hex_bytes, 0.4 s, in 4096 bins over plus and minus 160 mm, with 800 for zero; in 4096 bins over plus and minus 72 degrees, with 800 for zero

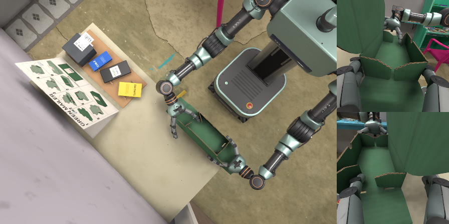R 98 1445 105, 48 41 -78, -81 -13 -57, 126, tips 0 -71 147, 12 74 147, -12 74 147. L 259 1441 0, -69 27 67, 69 -5 72, 116, tips 0 67 147, 12 -65 148, -12 -66 148. Base. Camera 2337, 0 99 13, 100 0 0

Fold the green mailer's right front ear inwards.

7588D56957FD7F87F60008007DD7F580080080080080080080080080080080080033C800800800800800800800800800800800800
